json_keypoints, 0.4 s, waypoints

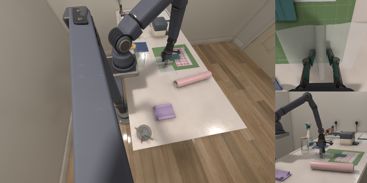R 456 161 17, 0 0 -100, 2 -100 0, 39. Camera 121 -397 637, 8 46 -89, 99 -17 0
{"arm": {"points": [455.4, 161.2, 136.6, 455.4, 190.8, 16.6, 456.3, 131.4, 16.6]}}

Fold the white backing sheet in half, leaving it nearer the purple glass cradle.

{"arm": {"points": [455.5, 161.1, 136.6, 455.5, 185.9, 16.7, 456.3, 136.5, 16.6]}}
